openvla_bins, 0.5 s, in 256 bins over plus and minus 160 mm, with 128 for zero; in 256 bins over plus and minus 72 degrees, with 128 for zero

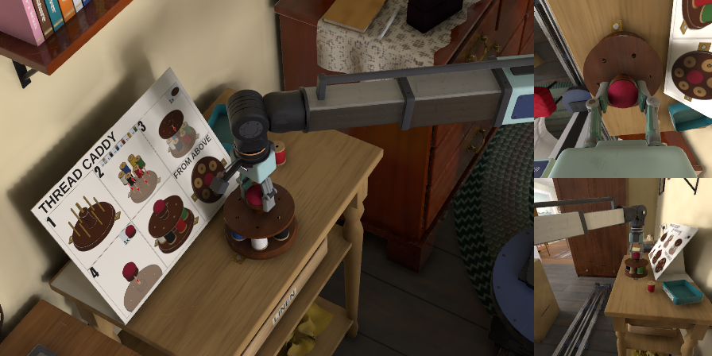R -18 37 1744, 7 65 75, -77 -45 46, 43. Camera 2207, -7 -65 -75

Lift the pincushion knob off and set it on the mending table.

128 128 128 123 76 68 89
